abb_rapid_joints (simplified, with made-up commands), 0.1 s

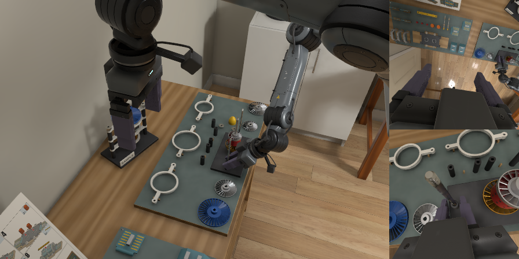R joints 60 23 -125 91 -4 -62 126, 457 -94 69, 67 1 -75, 1 -100 0, 26. L joints 143 30 -145 75 -84 47 115, 541 374 625, 0 0 -100, 0 -100 0, 94. Torso joints 775. Base. Camera 311 790 1042, 22 -70 -68, -95 -33 3
T_ROB_R: MoveAbsJ [59.5,22.7,-125.4,90.8,-3.9,-62.0,125.7], v10, fine, tool0;
T_ROB_R: g_MoveTo 25.7;
T_ROB_L: MoveAbsJ [143.0,30.0,-145.1,74.6,-83.8,47.5,114.8], v10, fine, tool0;
T_ROB_L: g_MoveTo 94.0;
Set_torso [774.8];
Set_base [0.0,0.0,0.0];

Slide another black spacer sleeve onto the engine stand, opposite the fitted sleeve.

T_ROB_R: MoveAbsJ [59.8,23.3,-125.4,92.1,-3.9,-62.8,125.6], v60, fine, tool0;
T_ROB_L: MoveAbsJ [143.0,30.0,-145.1,74.7,-83.8,47.4,114.9], v10, fine, tool0;
Set_base [0.0,0.2,0.0];
